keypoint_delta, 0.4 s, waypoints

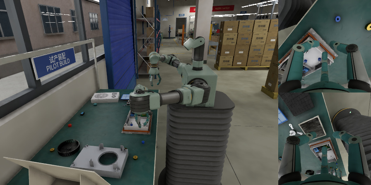R 117 498 1484, 0 100 0, 52 0 -85, 53, tips 0 -34 147, 30 17 147, -30 17 147. L -8 628 1018, -2 100 0, -30 0 -96, 34, tips 0 25 146, 22 -12 146, -22 -12 147. Base. Camera 1545, -1 36 93, 100 3 0

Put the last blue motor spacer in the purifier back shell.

R500500499t500500500i500501501m500501501 L508533420502499495504499504t500500500i500500500m501500500 B500500500
